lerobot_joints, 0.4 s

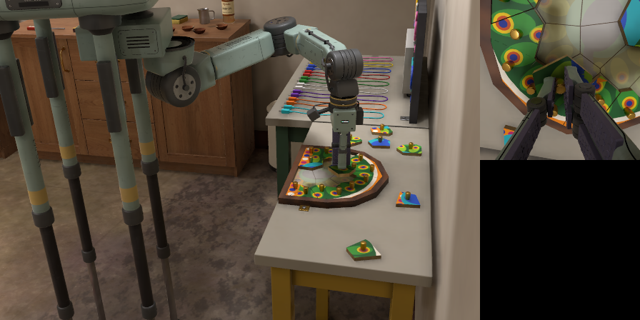R joints -40 99 85 115 -100 -90 -73, 647 -139 73, 0 -1 -100, 3 100 -1, 9. Torso joints 611. Base. Camera 447 -1404 707, -4 90 -44, 100 2 -5
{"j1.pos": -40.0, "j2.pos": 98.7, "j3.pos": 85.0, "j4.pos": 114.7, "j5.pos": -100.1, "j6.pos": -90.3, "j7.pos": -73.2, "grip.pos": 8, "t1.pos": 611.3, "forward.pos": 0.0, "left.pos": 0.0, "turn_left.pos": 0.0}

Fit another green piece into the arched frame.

{"j1.pos": -42.8, "j2.pos": 97.3, "j3.pos": 87.1, "j4.pos": 115.2, "j5.pos": -97.6, "j6.pos": -89.3, "j7.pos": -74.3, "grip.pos": 0, "t1.pos": 612.0, "forward.pos": -0.1, "left.pos": 0.0, "turn_left.pos": 0.0}
